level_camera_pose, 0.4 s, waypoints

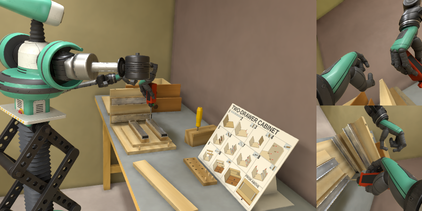R -31 441 1579, 32 92 24, -54 -3 84, 35, tips 3 15 123, 22 62 124, 5 67 124, -12 72 121, -29 67 109. L -89 374 1698, 92 39 9, -39 92 -3, 10, tips 17 -29 106, 18 -65 108, 7 -44 74, -10 -40 66, -21 -39 60. Base. Camera 646, 2 30 95, 100 -5 0
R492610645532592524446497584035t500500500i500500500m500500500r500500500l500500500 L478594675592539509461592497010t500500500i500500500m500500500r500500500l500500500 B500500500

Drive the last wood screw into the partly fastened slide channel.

R492613645531592523447497585020t515550483i499483493m500491497r500495499l502497499 Lt500501500l500500499
